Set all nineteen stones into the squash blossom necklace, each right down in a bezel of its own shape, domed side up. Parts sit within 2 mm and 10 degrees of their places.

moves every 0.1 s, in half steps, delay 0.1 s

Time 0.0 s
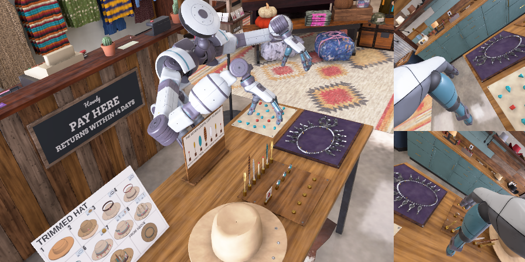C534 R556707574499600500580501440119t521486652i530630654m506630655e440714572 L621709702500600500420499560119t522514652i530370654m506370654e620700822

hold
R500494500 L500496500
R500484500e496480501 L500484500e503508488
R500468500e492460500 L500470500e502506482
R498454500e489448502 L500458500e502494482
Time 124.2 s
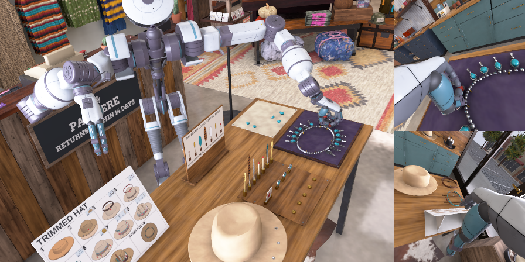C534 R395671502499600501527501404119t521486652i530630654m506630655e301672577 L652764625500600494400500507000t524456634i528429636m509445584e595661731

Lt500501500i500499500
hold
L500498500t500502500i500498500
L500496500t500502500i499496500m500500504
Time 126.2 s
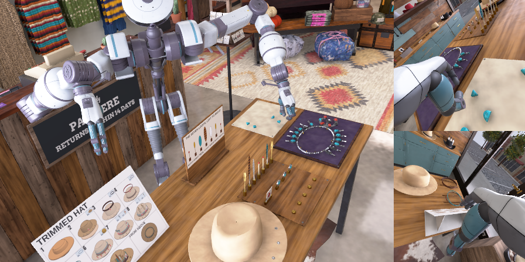C534 R395671502499600501527501404119t521486652i530630654m506630655e301671577 L597760646502600494475506597010t524463634i526420636m509445593e576643767

hold
hold
hold
hold
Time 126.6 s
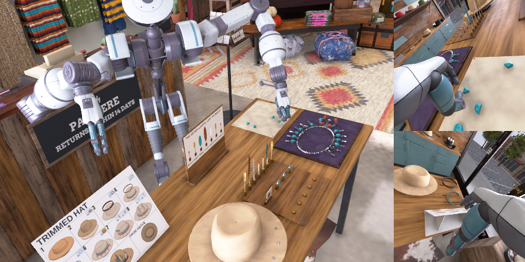C534 R395671502499600501527501404119t521486652i530630654m506630655e301671577 L594762647501600494483506598010t524463634i526420636m509445593e577639764

hold
L492508498
L486516497
L486518499
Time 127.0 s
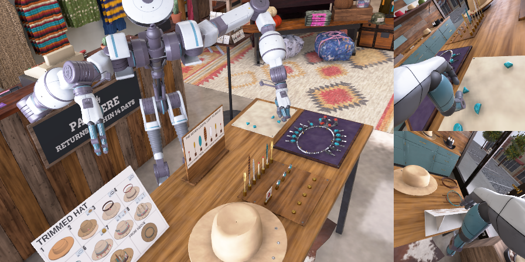C534 R395671502499600501527501404119t521486652i530630654m506630655e301671577 L593763647501600494483506598010t524463634i526420636m509445593e578639764

L490516500t500496500i500503500
L494514499t500493500i501506500
L498510498
Li501506500
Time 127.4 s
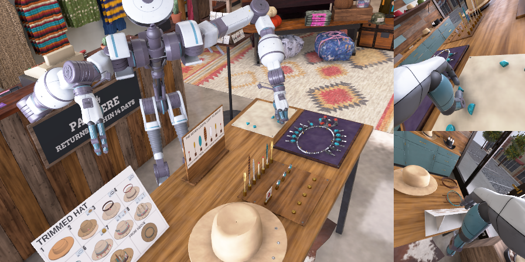C534 R395671502499600501527501404119t521486652i530630654m506630655e301671577 L591766647501600494483506598006t524460634i526423636m509445593e578644765

Lt500503499i500501499
Lt500501498i500503498m500500499
Lm500500496
Lt500498499i500503499
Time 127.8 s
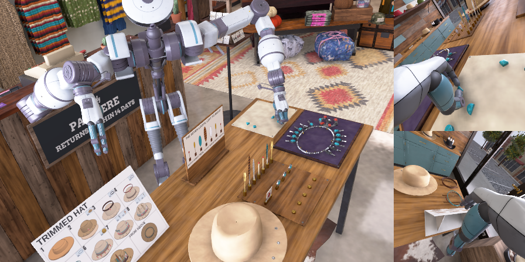C534 R395671502499600501527501404119t521486652i530630654m506630655e301671577 L591767647501600494483506598003t524459632i527427635m509445592e578644765

Lm500500496
L500498500m500500496
L500490500m500500496
L502478500500498500500
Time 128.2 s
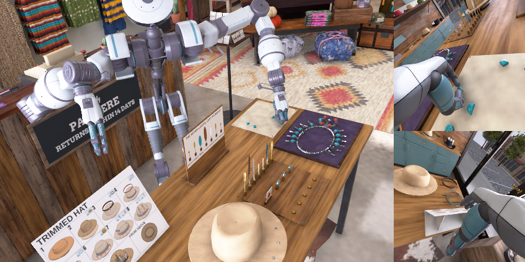C534 R395671502499600501527501404119t521486652i530630654m506630655e301671577 L591767647501600494483506598003t524459633i527428635m509445586e578644765

L509464496498488500500
L516458491500474500500
L528466484500458500500e480554535
L538480478500444500500e495556511
